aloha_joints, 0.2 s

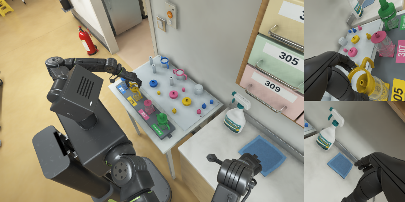R joints -64 76 91 125 87 -81 21, 376 -426 314, 0 0 -100, 100 0 0, 81, tips 13 -10 103, 18 89 104, 3 90 105, -11 90 102, -24 88 86. L joints 94 99 -110 134 82 -42 -6, 365 299 133, 0 0 -100, -76 65 0, 52, tips 13 -5 105, 20 -70 105, 5 -71 105, -9 -35 47, -18 -35 43. Torso joints 768. Base. Camera 101 -452 1009, 26 54 -80, 79 -60 -15
[1.649, 1.722, -1.921, 2.333, 1.439, -0.739, -0.112, 0.65, 0.013, -0.005, 0.105, 0.020, -0.070, 0.105, 0.005, -0.071, 0.105, -0.009, -0.035, 0.047, -0.018, -0.035, 0.043, -1.115, 1.322, 1.593, 2.184, 1.516, -1.413, 0.369, 1.00, 0.013, -0.010, 0.103, 0.018, 0.089, 0.104, 0.003, 0.090, 0.105, -0.011, 0.090, 0.102, -0.024, 0.088, 0.086, 0.768, 0.000, 0.000, 0.000]

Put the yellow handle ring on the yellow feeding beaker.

[1.590, 1.683, -1.984, 2.305, 1.335, -0.639, -0.060, 0.47, 0.014, -0.029, 0.102, 0.019, -0.058, 0.104, 0.005, -0.060, 0.103, -0.009, -0.036, 0.047, -0.018, -0.034, 0.043, -1.115, 1.322, 1.593, 2.184, 1.516, -1.413, 0.370, 1.00, 0.013, -0.010, 0.103, 0.018, 0.089, 0.104, 0.003, 0.090, 0.105, -0.011, 0.090, 0.102, -0.024, 0.088, 0.086, 0.768, 0.000, 0.000, 0.000]
